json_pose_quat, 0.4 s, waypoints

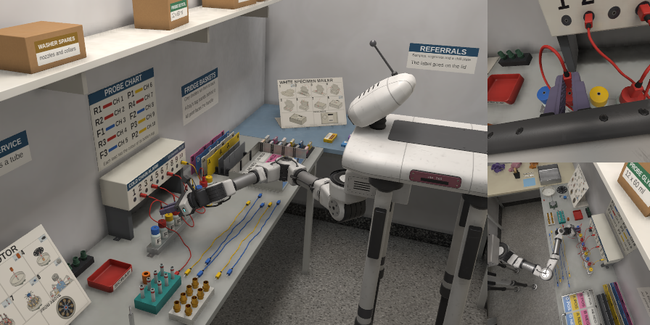R 889 155 992, 88 20 -42, 22 -98 0, 11. Base. Camera 18 1495 1934, 34 -84 -43, -93 -38 0
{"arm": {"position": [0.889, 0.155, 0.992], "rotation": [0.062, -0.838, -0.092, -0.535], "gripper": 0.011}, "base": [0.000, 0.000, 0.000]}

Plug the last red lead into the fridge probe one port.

{"arm": {"position": [0.888, 0.162, 0.984], "rotation": [0.058, -0.840, -0.094, -0.531], "gripper": 0.000}}
